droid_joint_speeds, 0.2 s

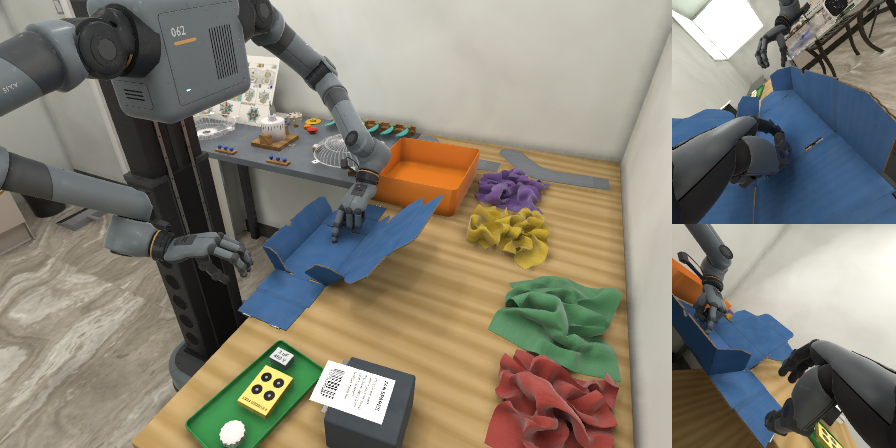R joints 2 88 -81 136 96 53 -53, 299 -218 86, 53 23 -82, 73 35 58, 52, tips 17 12 124, 27 81 125, 6 81 125, -16 82 121. L joints 11 51 -47 105 86 -46 -65, 395 122 1, 0 -16 -99, -4 99 -16, 0, tips 35 -77 95, 30 -110 121, 6 -40 65, -13 -38 59. Torso joints 771. Base. Camera 828 -689 639, -42 72 -55, 88 48 -4

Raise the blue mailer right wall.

[-0.12, -0.50, -0.01, -0.40, -0.04, 0.33, 0.02, 0.46, 0.000, 0.000, 0.000, 0.000, 0.000, 0.000, 0.000, 0.000, 0.000, 0.000, 0.000, 0.000, 0.00, 0.00, 0.00, 0.00, 0.00, 0.00, 0.00, 1.00, 0.000, 0.000, 0.000, 0.000, 0.000, 0.000, 0.000, 0.000, 0.000, 0.000, 0.000, 0.000, 0.000, 0.000, 0.000, 0.00]
